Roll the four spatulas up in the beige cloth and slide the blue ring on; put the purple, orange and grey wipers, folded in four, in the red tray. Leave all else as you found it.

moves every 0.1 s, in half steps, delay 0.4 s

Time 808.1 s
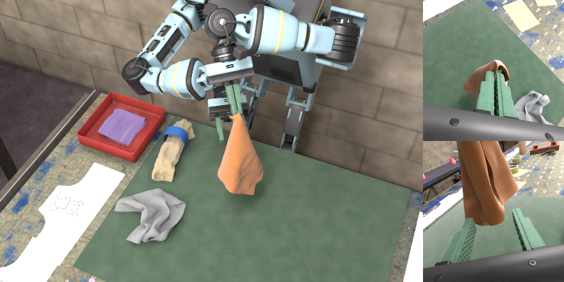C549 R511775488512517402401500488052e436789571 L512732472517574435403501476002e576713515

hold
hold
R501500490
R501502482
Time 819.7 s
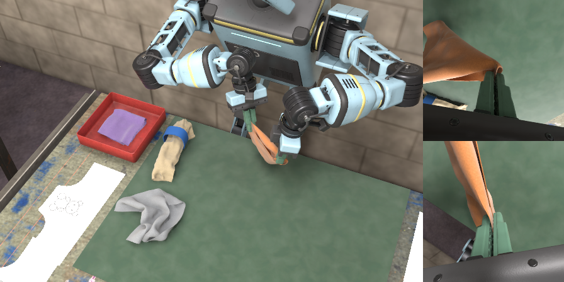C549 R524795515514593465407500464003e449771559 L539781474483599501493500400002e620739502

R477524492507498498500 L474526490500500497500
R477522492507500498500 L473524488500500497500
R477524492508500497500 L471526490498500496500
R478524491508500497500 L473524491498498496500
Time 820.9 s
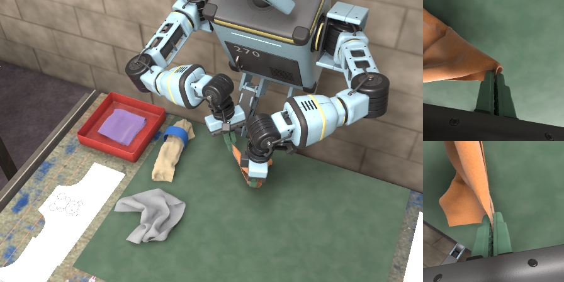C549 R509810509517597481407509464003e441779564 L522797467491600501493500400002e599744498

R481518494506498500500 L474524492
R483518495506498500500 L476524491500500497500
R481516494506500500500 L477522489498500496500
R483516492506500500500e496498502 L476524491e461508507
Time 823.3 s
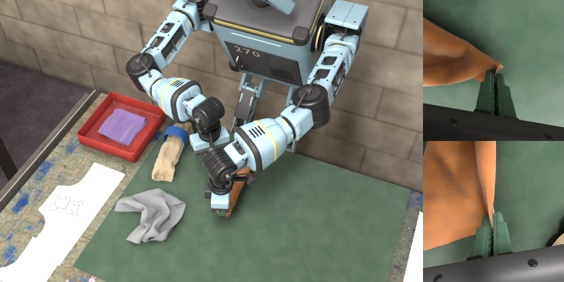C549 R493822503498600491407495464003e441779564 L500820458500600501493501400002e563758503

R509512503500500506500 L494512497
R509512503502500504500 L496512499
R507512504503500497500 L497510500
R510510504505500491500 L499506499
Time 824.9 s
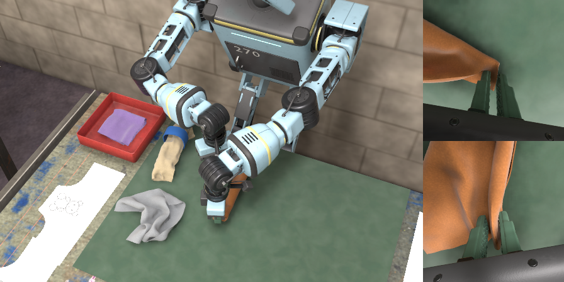C549 R497827504501600496407499464014e445782563 L497826457500600500493500400010e557764506

R491500497500500500508 L503500497500500500504
R491498497 L503500494
R490498496500500500508 L501500496500500500504
R490500496 L500500497
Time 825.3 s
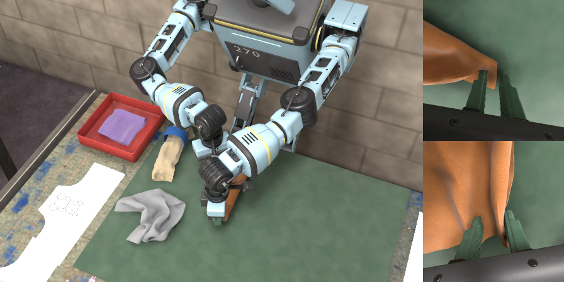C549 R495827504501600497407500464031e444782563 L498826457500600500493500400018e556764507

R491500495499500499509 L501500496500500500504
R491500495
R491498497500498500495 L503498497500502500500
R493480502500494500496 L511482497500512500500
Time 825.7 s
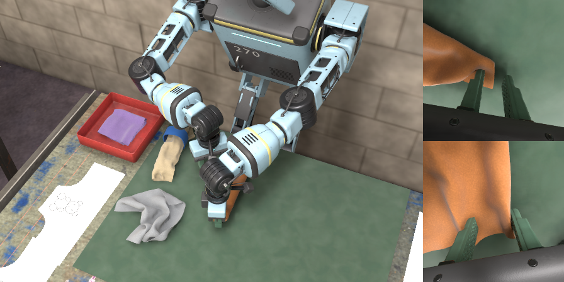C549 R493827503501600497407500464047e443781564 L498826456500600500493500400026e556764507

R494460503500490500500 L520462497500520500503
R497452503499488499497e490470499 L524452495500524500500
R499454504499488499494 L524454495500526500500
R494454503497488500500 L523454496500526500500
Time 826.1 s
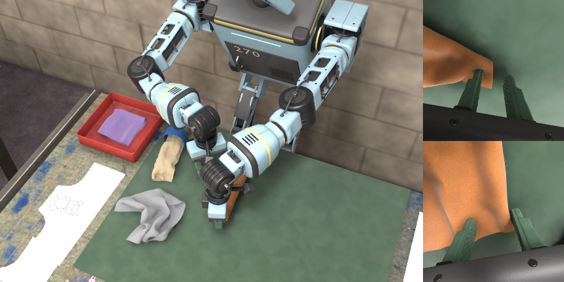C549 R491827502501600497407500463051e442781564 L499825455500600500491500400030e555764507

R494458503500490500500 L520458497500524500500e522468491
R497474503500494500500 L513474498501514499500
L506492500501504499503
hold
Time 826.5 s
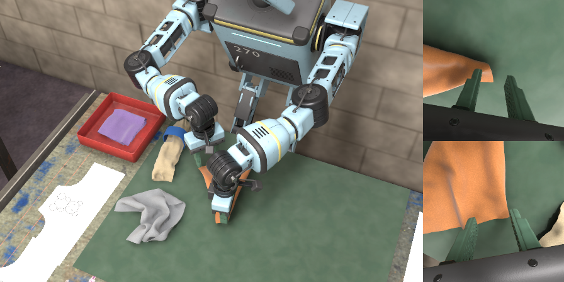C549 R490816503502600496411500455046e440776564 L504815454500600500473500404033e563758503

hold
R500500500
hold
hold
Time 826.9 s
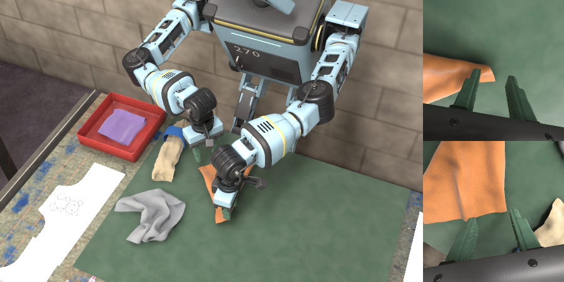C549 R490811504503600495413500451046e439773564 L506810454500600500464500407036e566754502

R499500499500488500500 L511500505500514500500
R499500499500478500500 L524498512500528500500
R500500500500476500500 L529496513501534501500
R500500500500474500500 L527496515501534501500
R497500500500474500500 L527496515500534500500
R496500499500476500500 L526496513500534500500
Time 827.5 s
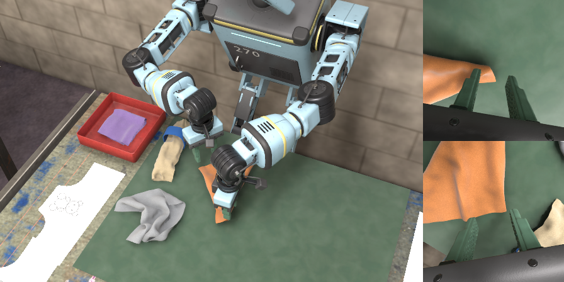C549 R489812503503600496415500448046e439773564 L507811454501600500460500408036e568754501

R497500500500476500500 L527498512501534501500
R499500499500474500500 L529498513501534501500e537490493
R499500499500474500500 L527498515500534500500
R497500500499476499500 L527496515501532499500
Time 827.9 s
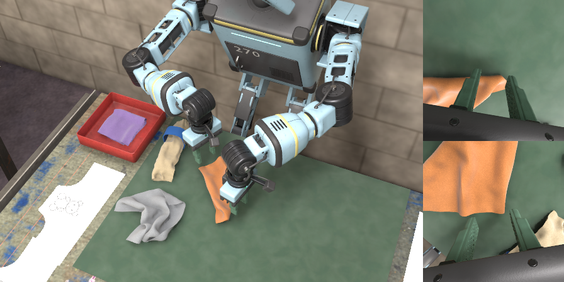C549 R489812503504600496426500432046e439773564 L513810457500600500438500422036e579752498

R497500500499476499500 L529496513503532500500
R497500500500474500500 L529498513500534500500
R500500500500474500500 L527498515500534500500
R500500500500476500500e500492500 L526498513501532501500
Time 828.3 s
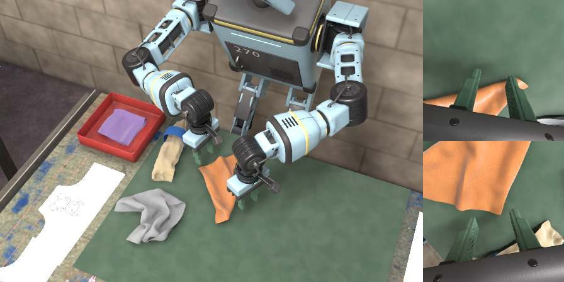C549 R489812503504600497441500419046e439773564 L519809460500600499419500441036e587750497

R497500500500476500500 L526498513501532501500
R497500500499474501500 L526498516501534499500
R499502499500476500500 L518500528501536499500
R499502499500478500500 L507502537500534500500
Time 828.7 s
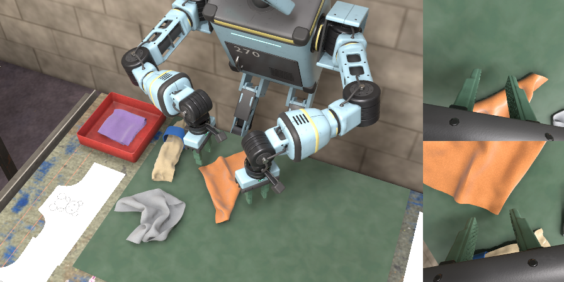C549 R488812503505600498458500409046e439773564 L525808463500600499407500464036e595750496

R499502499500478500500 L503504541499534501500e520492502
R499504499499478501500 L503504541499536501500
R499502499499478501500 L503502541500536500500
R499502499500478500500 L503502541500534500500
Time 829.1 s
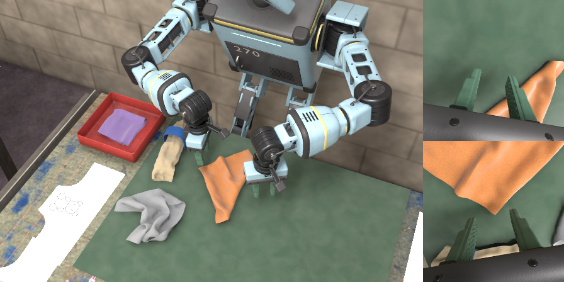C549 R488812503505600499474500403046e439771564 L530808466500600500401500486036e602750497

R499504499500478500500 L501502542500534500500
R499504499500478500500 L501502542500534500500
R499504499500478500500 L503504541500536500500
R499504501500478500500e500494500 L503504541499536501500
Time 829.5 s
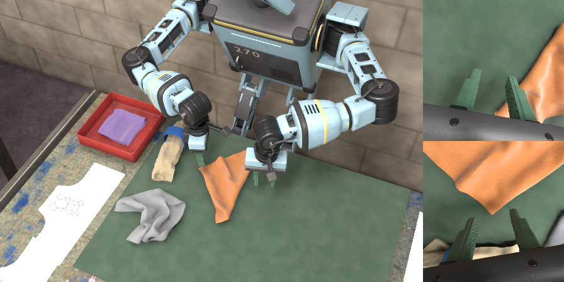C549 R487812503504600499493500400046e439772564 L531809476499600498401500517036e606749497

R499504501499478501500 L503502541499534501500
R499502499499478501500 L503502541500534500500
R499504499500478500500 L503504541500534500500
R497502497500478500495 L499504542500534500500e500498500
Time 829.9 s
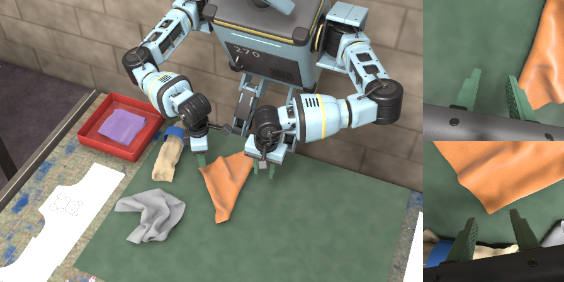C549 R487813502504600500510500401046e439772564 L532810486499600498410500543036e609750497

R499506499500484500500 L485510551500534500500e486498498
R500510500500490500496 L471514560500532500503e466502495
R499510501500492500500 L464518562501530501500e455502496
R500512500499494501496 L463518564501528501500
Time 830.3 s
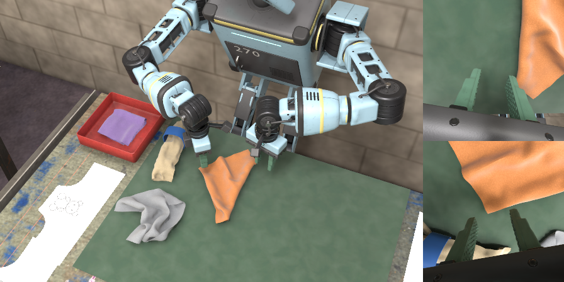C549 R487814502504600501527500404046e439771564 L532810495498600497424500565036e611750497

R500514500500494500500 L465520563500528500500
R500510500500492500500 L468518558500528500500
R500504500 L480510536500518500500
R500502500
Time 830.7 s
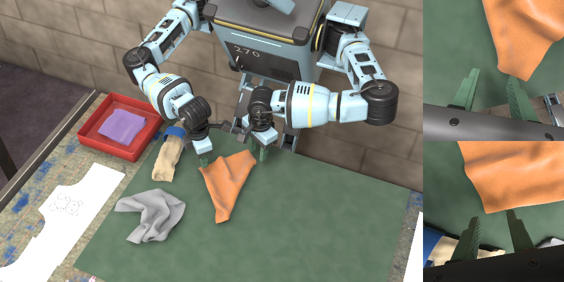C549 R486815502504600501537500407037e439772564 L527813508497600497443500582039e604750497

L500500500
hold
R500502500 L499502499
R501516501496502499500 L499516499501500499500
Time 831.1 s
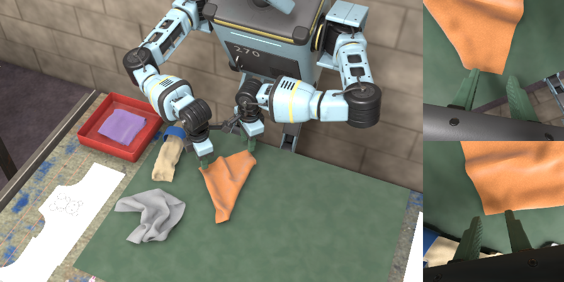C549 R486818502503600501541500409033e440773564 L520817519497600498459501591039e595751496

R504530501493504499500 L500532497500500497500
R503536503493504499500 L498540496
R504534501491504497500 L498538496500500497500
R501524501 L499524499
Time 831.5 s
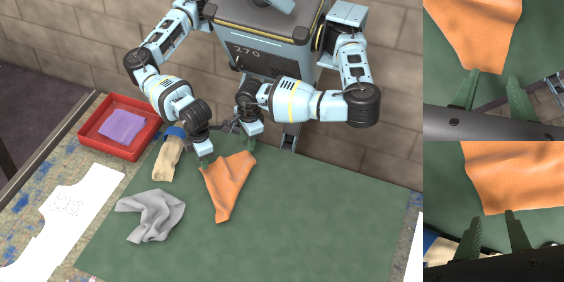C549 R486818502503600501541500409033e440773564 L520817519497600498459501591039e595751496

R500514500497502500500 L499512499
R501508501 L500510500
R501508501 L501510501
R500510500 L500508500
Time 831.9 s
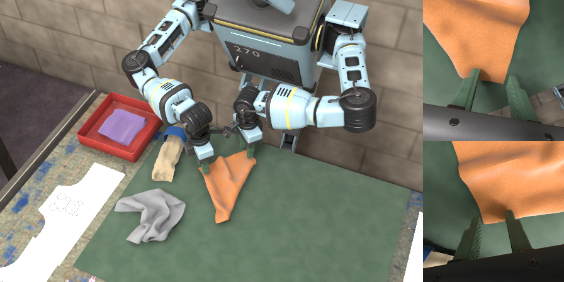C549 R487825503504600495538494408033e437778566 L520825519499600498459501591039e593756496

R500510500 L500508500e497496500
hold
hold
L500502500
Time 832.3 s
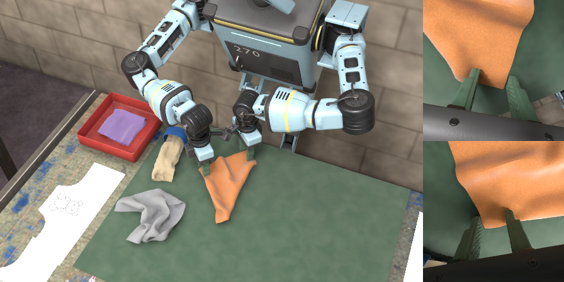C549 R487827503504600494538493408033e437779567 L520827518499600498459501591039e592757496

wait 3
R500504500
R500506500
R500506500
hold
hold
R501506499501500501497 L501502499500500500497
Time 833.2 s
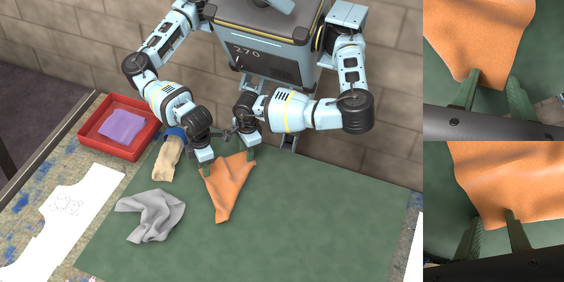C549 R487829503504600494538493408033e437780567 L520828519499600498459502591039e592757496

R500506497500500500494 L500502497500500500494
R501506496 L501502496
R500506497500500500497 L501502496500500500497
R501506496
R501506496500500500497 L501502496500500500497
R501506496 L500502494
